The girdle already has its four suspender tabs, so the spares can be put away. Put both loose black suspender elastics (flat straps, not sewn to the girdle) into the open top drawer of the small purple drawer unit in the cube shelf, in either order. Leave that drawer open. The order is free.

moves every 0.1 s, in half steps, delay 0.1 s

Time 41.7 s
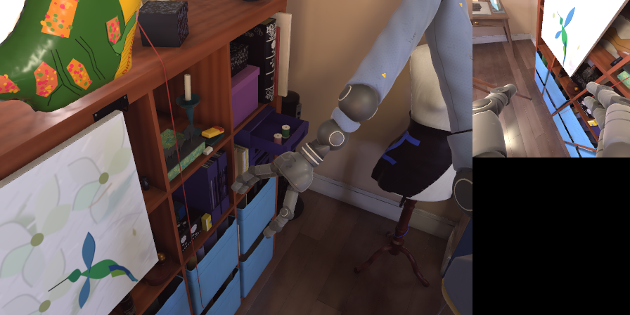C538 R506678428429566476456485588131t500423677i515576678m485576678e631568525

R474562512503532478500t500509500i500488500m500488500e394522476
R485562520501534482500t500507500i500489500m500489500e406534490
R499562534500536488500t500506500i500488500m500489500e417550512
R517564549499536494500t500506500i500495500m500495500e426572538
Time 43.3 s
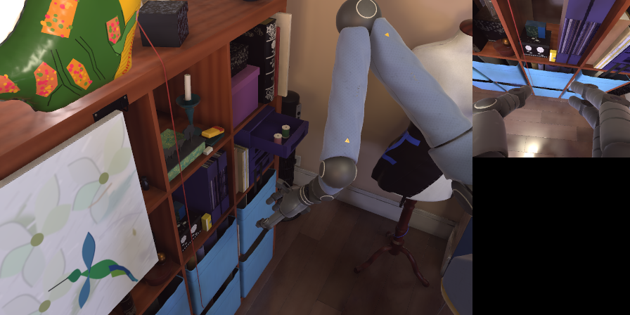C538 R520730474444574536550496587069t500453677i515544678m485544678e583588518

R515518522500514500500t500502500i500499500m500499500e488428391
R515516524500514502500e487462433
R519526533500518502500t500501500i500499500m500499500e473522502
R530546555500528502500t500505500i500496500m500496500e455578556
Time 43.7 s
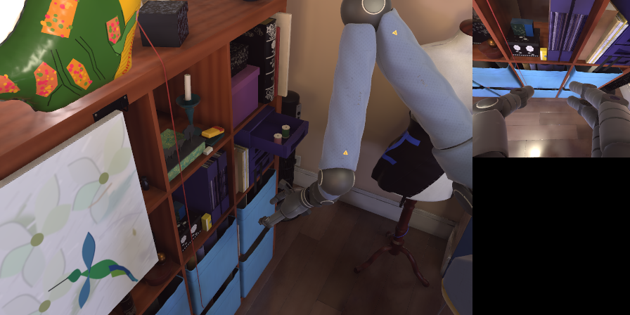C538 R523734479447573542558496581064t500456677i515542678m485542678e579575497

R536560572499536504500t500501500i500499500m500499500e443596560
R536564574501536506500t500508498i500494499m500494499
R533560576505532507500t500503500i500497500m500497500
R527558581507526507500t500505500i500496500m500496500
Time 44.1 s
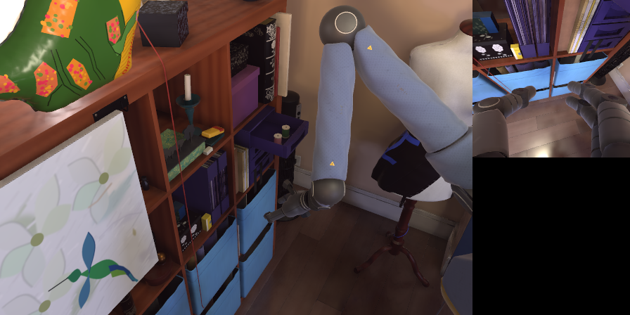C538 R530747494456572553576499565054t500462676i515538677m485538677e570591506

R518556587509518507500t500509499i500493499m500493499
R508556594513508508500t500501500i500499500m500499500
R502552595515502508500t500504500i500496500m500496500
R496550594515498508500t500496501i500501501m500501501
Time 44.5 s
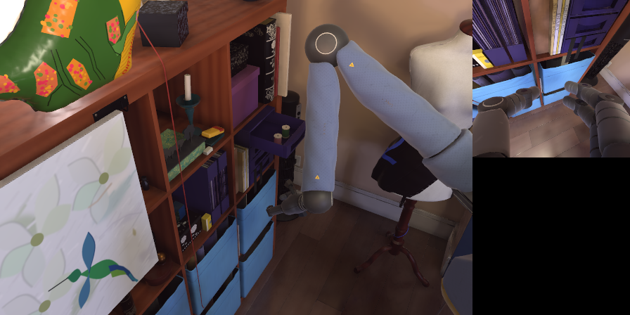C538 R532760516458565563583498556045t500467676i515534677m485534677e560607510

R496548594517496507500t500498501i500500501m500500501
R496548596517496507500
R496546594517496509500i500499500m500499500
R497546591515496508500t500501500
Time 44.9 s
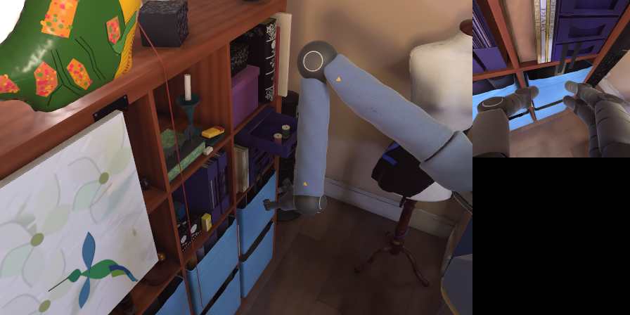C538 R530770534454557569582496557047t500465677i515534678m485534678e558617516

R497540578513496506500e498558530
R497530562511496506500e500548526
R498516538e502532516
R500506514504498503500e504516515
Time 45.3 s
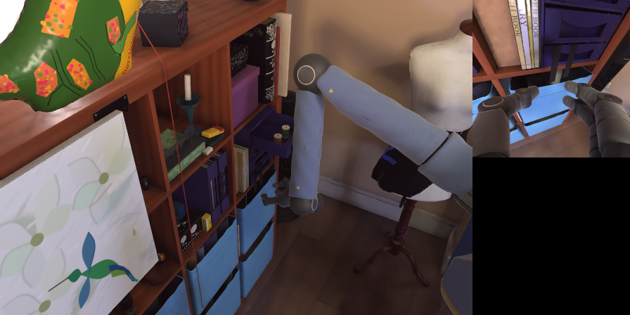C538 R529778551450548572580495559045t500466677i515533678m485533678e556630522

R502500500502500500500
hold
hold
R502496498
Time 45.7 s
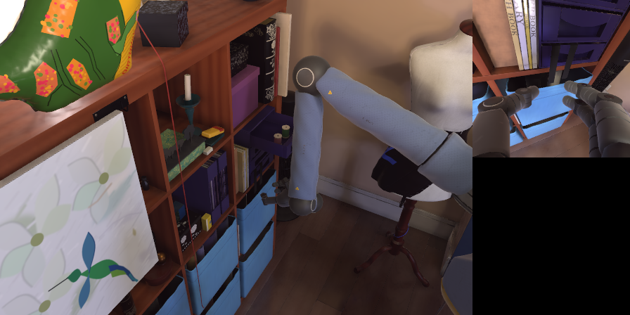C538 R529779551450547572580495559045t500466677i515533678m485533678e556631522

R497504510502502500500
R484520528506506501500
R473534545510510499500
R468540554512512500500
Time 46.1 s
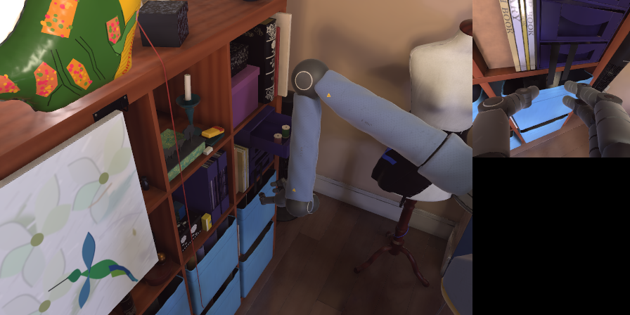C538 R526782555452545575582493557045t500466677i515533678m485533678e555634522

R468536554510510499500
R472530551506506499500
R479522545e515522524
R485514536e534520545
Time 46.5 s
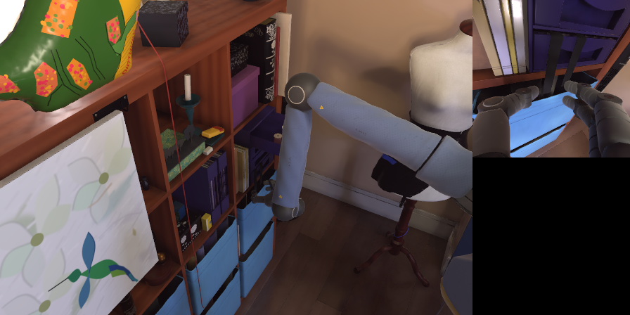C538 R519790567457541581585489551045t500466677i515533678m485533678e551644521

R490508527t500505500i500495500m500495500e539512548
Re524510530
R504498501t500505500i500495500m500495500
R505494497t500505500i500495500m500495500
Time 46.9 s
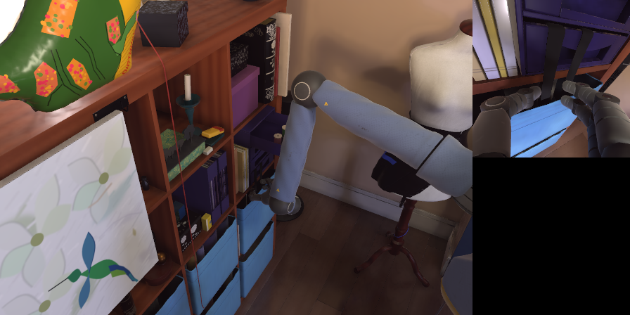C538 R517792572457541581585489551037t500470677i515529678m485529678e556646528

R506496499t500505500i500495500m500495500
R508496501t500505500i500495500m500495500
R508496501t500505500i500495500m500495500
R508494501t500505500i500495500m500495500
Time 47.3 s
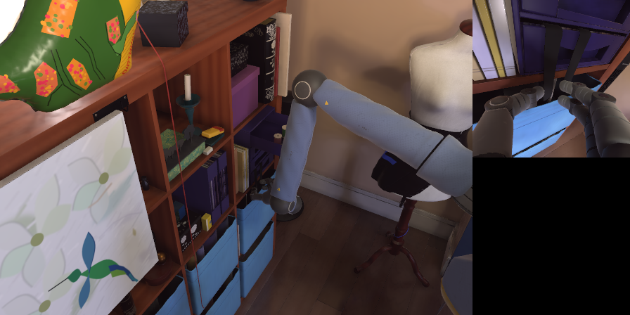C538 R518792572457541580585489551024t500477677i515523678m485523678e557646529

R508494501t500505500i500495500m500495500
R508496501t500505500i500495500m500495500
R508498501t500505500i500495500m500495500
R506496501t500505500i500495500m500495500
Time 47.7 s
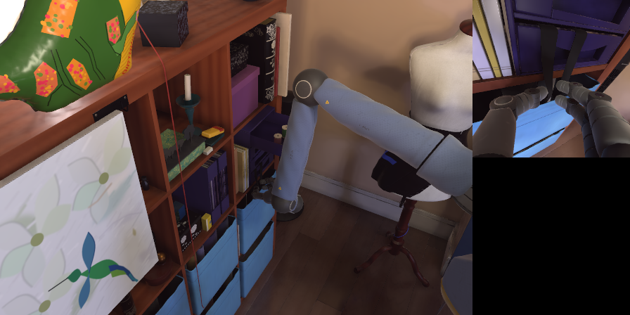C538 R520792573457541580585489551012t500483677i515517678m485517678e558645530

R506496501t500505500i500495500m500495500
R508496501t500505500i500495500m500495500
R508496501t500505500i500495500m500495500
R506496501t500505500i500495500m500495500
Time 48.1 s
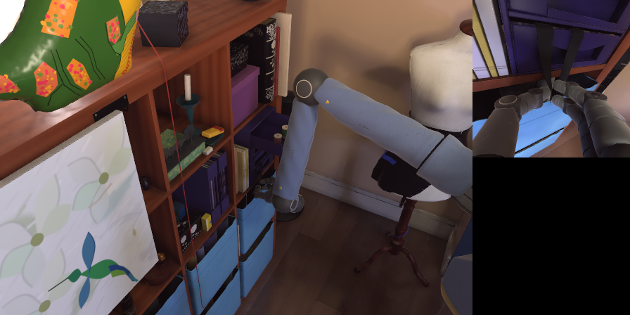C538 R521791574457541580585489551000t500489677i515511678m485511678e558645530

R506496501t500505500i500495500m500495500
Rt500505500i500495500m500495500
Rt500504500i500494500m500494500
R504496499t500506498i500495498m500495498
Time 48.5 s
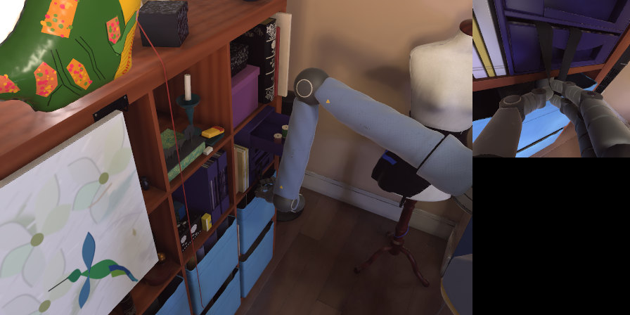C538 R521791574457541580585489551000t500492678i515507679m485507679e559645530

Rt500516492i500488494m500487494
Rt500524487i500481491m500481491
Rt500525486i500480490m500480490
hold
hold
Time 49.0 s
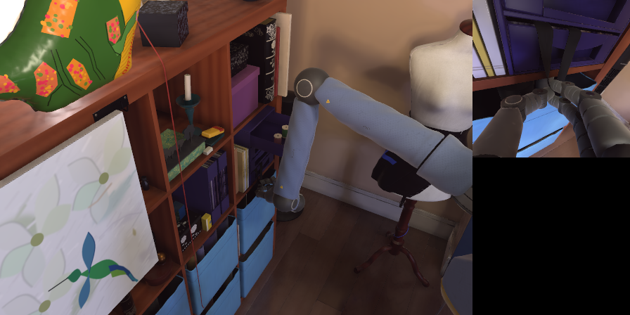C538 R521791574457541580585489551000t500495677i515506678m485503678e559645530

hold
hold
R503492496
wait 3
R515488482
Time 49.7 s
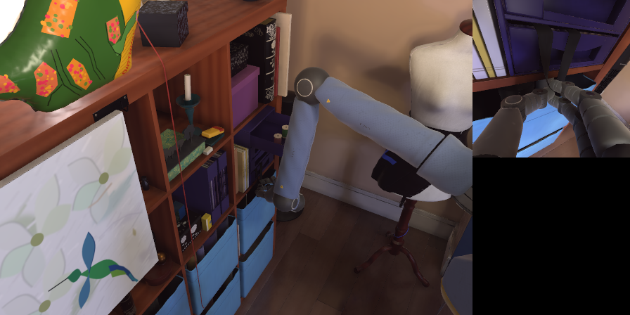C538 R521791574457541580585489551000t500495677i515506678m485503678e559644530

R527478466500502500500
R535468457498504500500
R537462455494504499500
R545456456490506499500
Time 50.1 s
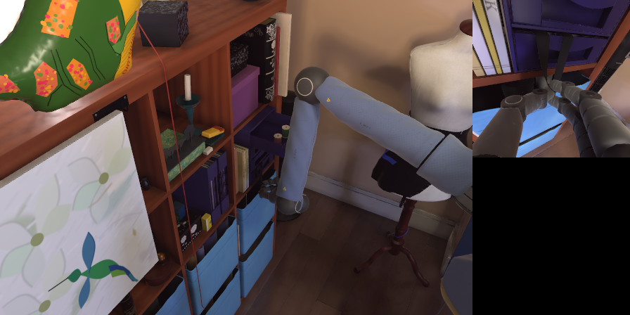C538 R526788569458542580586489550000t500495677i515506678m485503678e559643530

R548452459486508498500
R550448459482508495500e540416504
R552444461480508495500e528394476
R550440465482508495500e535400479
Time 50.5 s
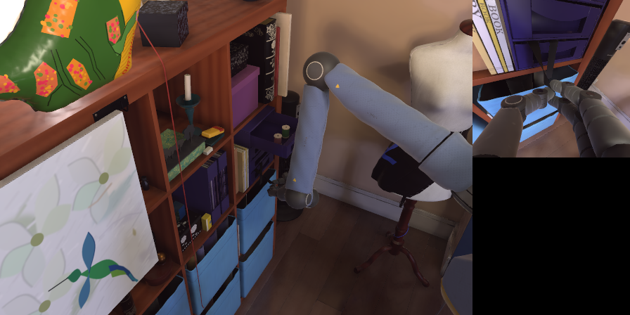C538 R537777559463552577588493547000t500495677i515506678m485503678e567624530

R547442470484508496500
R546444476486508498500
R547446483488508498500
R545442484488506496500
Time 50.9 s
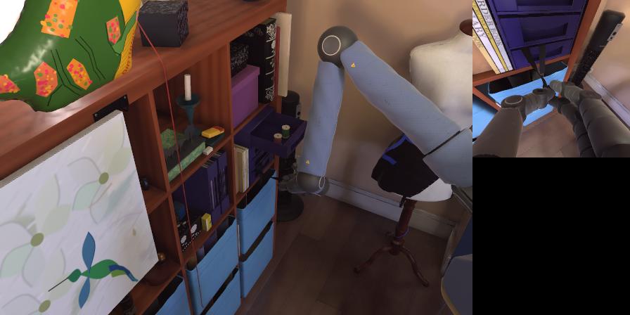C538 R545767554467560573590496544000t500495677i515506678m485503678e576611531

R542440486488506496500
R544438490490506499500e588430507
R544438492492506499500
R543434494492504497500
